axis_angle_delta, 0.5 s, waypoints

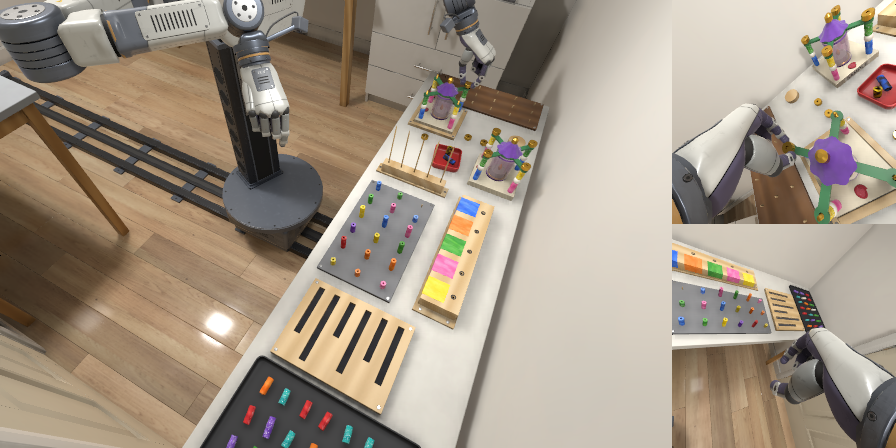R 485 -193 1010, 0 1 -100, 97 -26 0, 17, tips 15 24 125, 15 69 126, 6 43 74, -10 40 66, -22 39 60. L 513 424 918, -1 0 -100, -94 -35 1, 7, tips 16 -32 124, 16 -62 125, 6 -45 63, -10 -41 57, -22 -42 51. Base. Camera 1014 -471 1517, -44 38 -81, 61 79 4

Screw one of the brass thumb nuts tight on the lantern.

right position: 0.0 0.0 0.0; gripper: 1.8; thumb: 0.0 0.0 0.0; index: 0.0 0.0 0.0; middle: 0.0 0.0 0.0; ring: 0.0 0.0 0.0; little: 0.0 0.0 -0.1
left position: 0.0 0.1 0.0; rotation: -0.01 0.00 -1.00 43.5; gripper: 0.0; thumb: 0.1 -1.6 -0.5; index: 0.3 1.7 -0.6; middle: 0.0 0.0 0.0; ring: 0.0 0.0 0.0; little: 0.0 0.0 0.0
base: 0.0 0.0 0.0
